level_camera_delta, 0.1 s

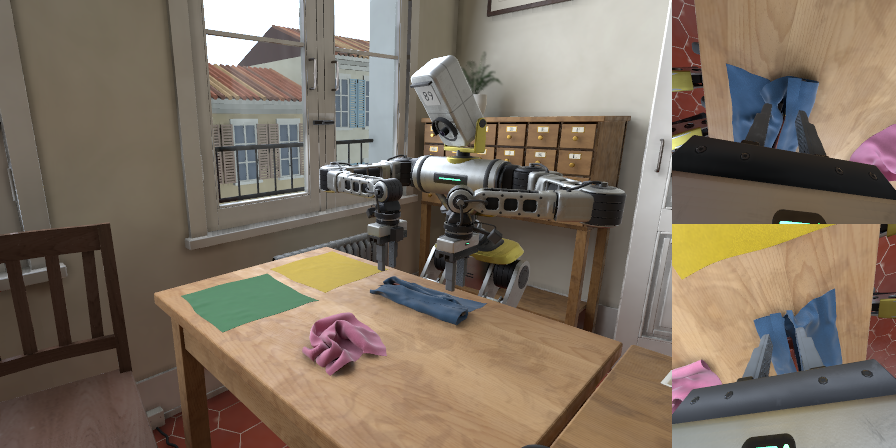R 138 392 1105, 0 100 0, 76 0 65, 34. L 287 389 955, 0 100 0, -74 0 -67, 34. Base. Camera 1210, 0 24 97, 100 1 0

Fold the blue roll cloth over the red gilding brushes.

R495487487500496500500 L495489475500500500500 B500500500
